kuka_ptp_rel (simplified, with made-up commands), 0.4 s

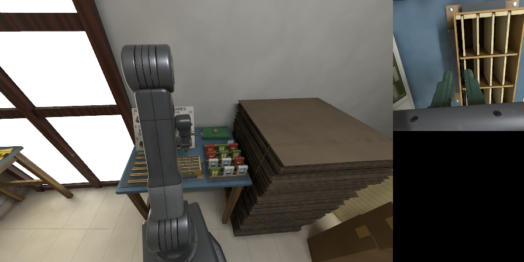R joints 13 32 104 0 43 92, 434 -152 927, 0 0 -100, -96 26 0, 18. Torso joints 478. Base. Camera -89 -29 1530, 73 -27 -63, -34 -94 0

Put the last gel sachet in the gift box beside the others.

PTP_REL {A1 10.52, A2 3.04, A3 -9.01, A4 -0.05, A5 5.96, A6 -10.48}
